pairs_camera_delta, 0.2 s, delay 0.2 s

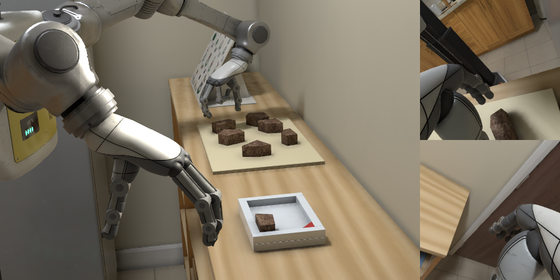R -59 104 810, 6 95 30, 99 -1 -15, 104, tips 9 -10 133, 25 112 135, 7 113 135, -11 113 131. L 35 -88 1955, 6 95 30, 86 -20 47, 81, tips 11 -2 134, 26 -99 136, 7 -99 135, -11 -43 71. Base. Camera 1427, -6 -95 -30

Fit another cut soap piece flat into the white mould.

R: position x=+0 y=+0 z=+0 rotation rx=+0.1 ry=+0.0 rz=+0.0 | L: position x=+0 y=+1 z=-2 rotation rx=+0.1 ry=+0.1 rz=+0.0 thumb thumb_x=+0 thumb_y=+0 thumb_z=+0 index index_x=+0 index_y=+0 index_z=+0 middle middle_x=+0 middle_y=+0 middle_z=+0 ring ring_x=+0 ring_y=+0 ring_z=+0 | base forward=+0 left=+0 turn_left=+0.0
